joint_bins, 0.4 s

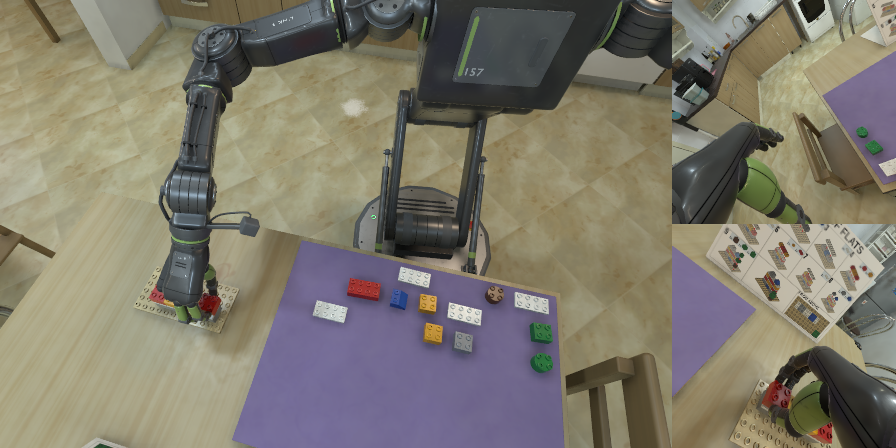R joints 48 74 -55 84 65 -47 24, 523 -503 69, 1 0 -100, 99 -17 1, 26, tips 16 26 124, 24 67 125, 6 67 125, -10 43 56, -22 42 51. L joints 84 67 -55 120 74 -93 48, 446 284 305, 0 0 -100, -100 0 0, 96, tips 15 12 123, 21 -106 124, 4 -106 125, -13 -107 122, -28 -104 102. Torso joints 359. Base. Camera 746 -232 738, -53 -7 -85, -11 99 -1

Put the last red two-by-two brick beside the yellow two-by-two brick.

127 128 128 126 129 130 126 28 128 128 128 128 128 128 128 128 128 128 128 128 128 128 128 128 128 128 128 128 128 128 255 128 128 128 128 128 128 128 128 128 128 128 128 128 128 128 128 128 128 128
